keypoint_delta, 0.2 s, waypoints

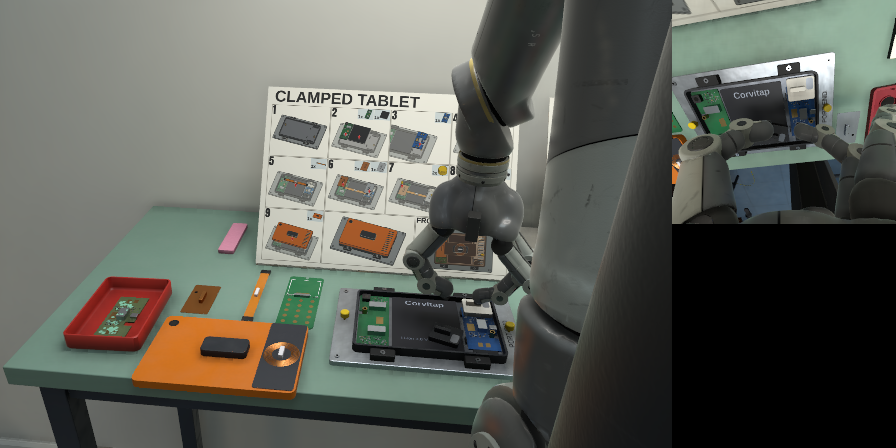R 180 415 601, 0 100 1, 96 0 -28, 25, tips 0 -25 158, 30 121 160, 0 23 160, -30 125 157. Base. Camera 476, 1 46 89, 100 -2 0

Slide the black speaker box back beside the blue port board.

R474506469501500505496500491t500500500i500503497m500499500r500499500 B500500501
